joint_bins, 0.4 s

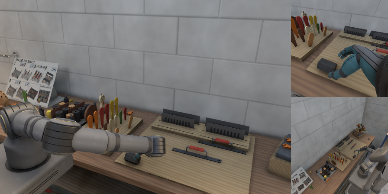R joints 112 78 65 87 -17 57 -43, 335 -311 66, 5 62 -78, 100 -9 0, 58, tips 12 4 105, 18 74 105, 3 74 105. Torso joints 583. Base. Camera -413 -676 657, 84 38 -38, 42 -91 1

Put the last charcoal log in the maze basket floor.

128 130 126 132 127 122 127 184 128 128 128 128 128 128 128 128 128 128 128 128 128
